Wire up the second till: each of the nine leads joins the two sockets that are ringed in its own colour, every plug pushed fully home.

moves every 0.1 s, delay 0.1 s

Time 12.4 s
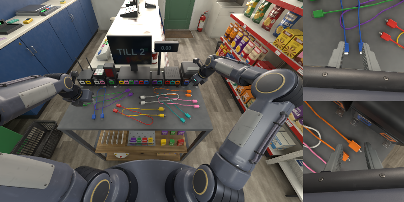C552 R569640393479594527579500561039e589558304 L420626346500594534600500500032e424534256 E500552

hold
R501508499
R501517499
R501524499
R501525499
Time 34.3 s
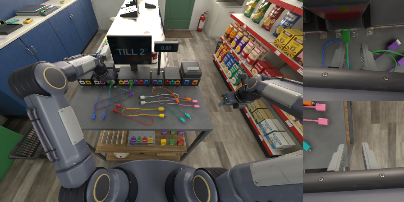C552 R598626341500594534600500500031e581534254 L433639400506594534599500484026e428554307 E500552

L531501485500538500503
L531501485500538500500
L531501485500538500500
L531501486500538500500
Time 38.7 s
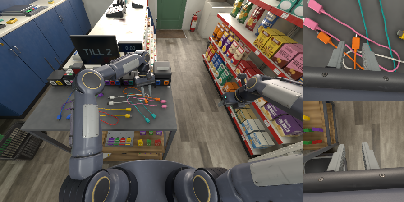C552 R598626341500594534600500500031e581534254 L495641371510594468405500470032e445574326 E500552

hold
R499499499 L497507498503499501496
L495515497505498501500
L495521497506497501500
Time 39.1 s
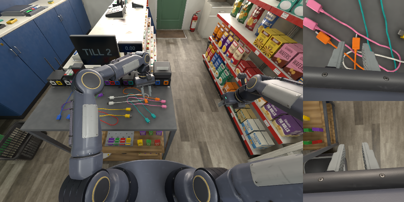C552 R598626341500594534600500500031e581534254 L495643371509595470405500470032e445573326 E500552

L495523498506498501500
L497521498504499501500
L498516499502499501500
L499509499
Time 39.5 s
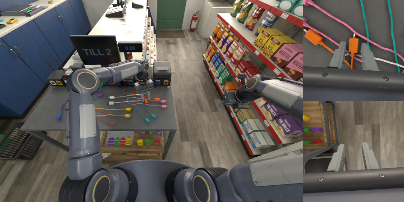C552 R598626341500594534600500500031e581534254 L493652370508597476406500467028e441573325 E500552

L499503499
hold
L500499499500500500472
hold
hold
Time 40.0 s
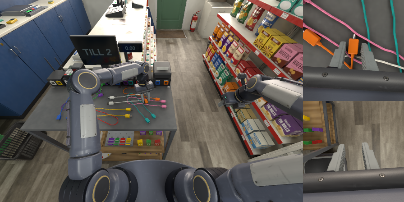C552 R598626341500594534600500500031e581534254 L493654370508597477406500467028e442573326 E500552

hold
hold
hold
L496497508
L493491516
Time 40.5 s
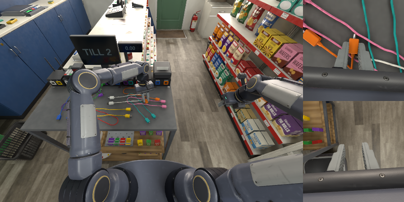C552 R598626341500594534600500500031e581534254 L493654370508597477406500467017e442573326 E500552

L494475513
L499461502500497500500
L506462485500485500500
L512473472499472499500
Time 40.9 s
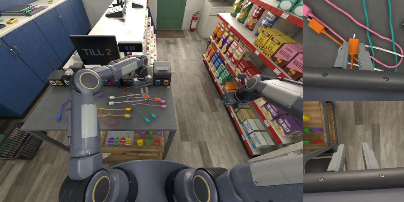C552 R598626341500594534600500500031e581534254 L492647375508597477406500466017e443572325 E500552

L515486465499465499500
L516495463499462499500
L517499464499461499500
L516499466499461498500
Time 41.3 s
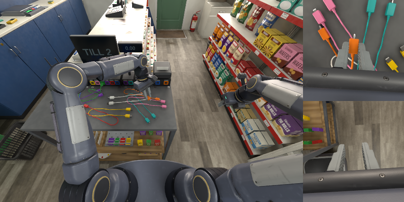C552 R598626341500594534600500500031e581534254 L498637362519597483433500426017e438559315 E500552

L516499472499461498500
L516499479499461498500
L516500488499461499500
L516500497500461499500
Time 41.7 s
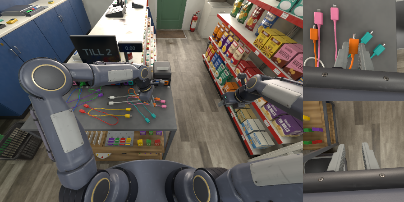C552 R598626342500594534600500500031e581534254 L505637350528596496484501401017e437548304 E500552

L517499506500461498500
L516498515501461498500
L516499524501461499500
L516499532501461499500
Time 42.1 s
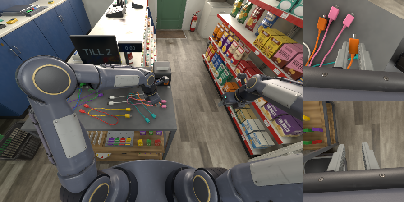C552 R598626342500594534600500500031e581534254 L512638353528595512540500409017e446543299 E500552

L516499540501460499500
L515499545501461499500
L515499548502461499500
L515501549502462499500
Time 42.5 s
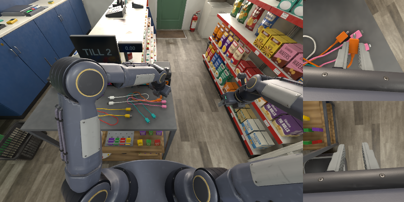C552 R598626342500594534600500500031e581534254 L519637369517595527584500446017e464546301 E500552

L516508547502466499500
L515516541502472499500
L511521529501482500500
L507520515501493500500
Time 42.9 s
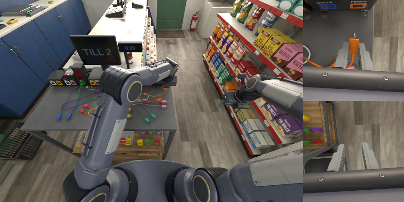C552 R598626342500594534600500500031e581534254 L526641389502594534600500493017e483559308 E500552

L502512506
L500504501
hold
hold
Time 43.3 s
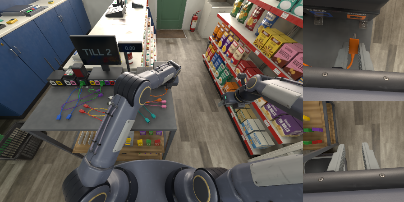C552 R598626341500594534600500500031e581534254 L529647394500594535600500499017e488565311 E500552

L499500507
L499501515
L498501518
L499500516
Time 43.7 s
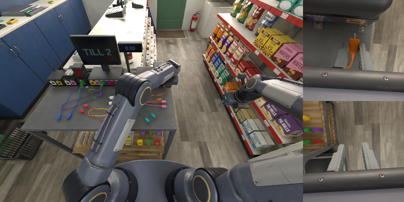C552 R598626342500594534600500500031e581534254 L529647397500594534600500499017e488569314 E500552

L499499515
L499499514501500499500
L499500517503500499500
L499500520505500500500
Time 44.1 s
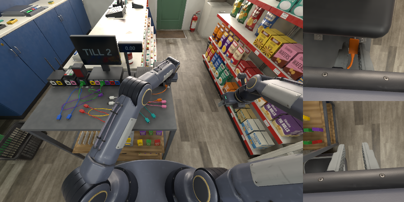C552 R598626342500594534600500500031e581534255 L529647403500594533600500499017e488575318 E500552

L499500517505500500500
hold
hold
hold
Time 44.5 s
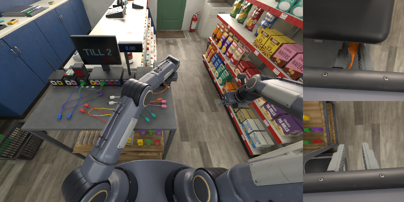C552 R598626342500594535600500500031e581534256 L529647405499594533600501500017e489579321 E500552

L498500508504500499500
L498500501502500499510
L499500499502500499509
hold
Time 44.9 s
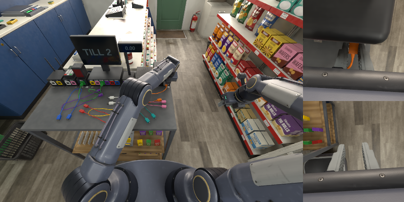C552 R598626342500594534600500500031e581534255 L529647404500595533600500500017e488577319 E500552

hold
hold
hold
L499496498
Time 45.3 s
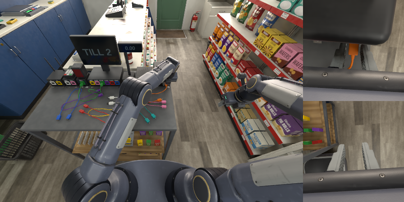C552 R598626342500594534600500500031e581534254 L529647403500594534600500500026e488576318 E500552

L499489496
L498482492500501500500
L496478485500508500500
L493478478500517500503
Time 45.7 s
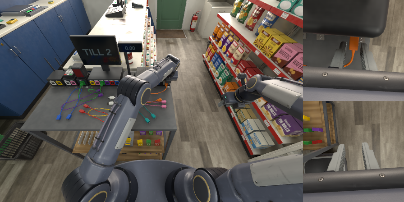C552 R598626341500594534600500500031e581534254 L528644402500594534600500499026e488572316 E500552

L489486475500527500500
L487498474500533500500
L486503474500535500500
L487503474500535500500
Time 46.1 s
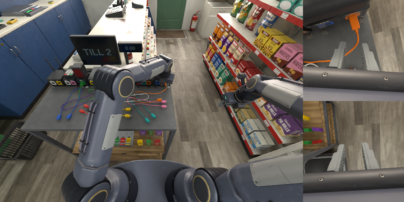C552 R598626342500594534600500500031e581534254 L524639391514594531591500458029e475558312 E500552

L487503473499536500500
L487503473499535500503
L487503474500535500500
L487502476500532500500
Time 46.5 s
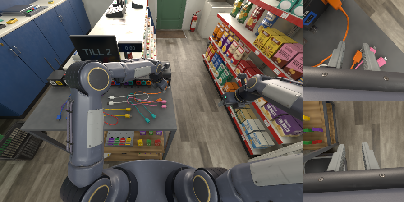C552 R598626342500594534600500500031e581534254 L519640380528594520557500418032e459554312 E500552

L490501482500524500500
L493501487500517500500
L496501492500510500500
hold
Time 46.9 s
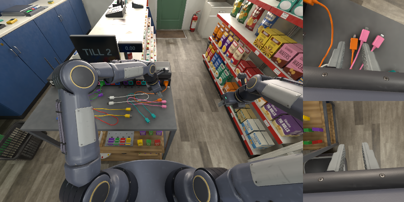C552 R598626342500594534600500500031e581534254 L515641373533594510528500404032e449555313 E500552

hold
hold
L509505502499499500496
L518511504
